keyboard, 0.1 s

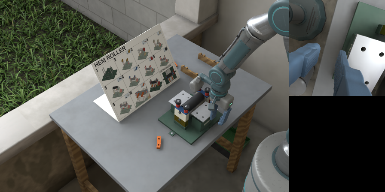R 259 1081 924, 0 100 0, -70 0 72, 30. Base. Camera 1189, -2 72 70, 100 3 0

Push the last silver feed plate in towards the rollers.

> a1 w1
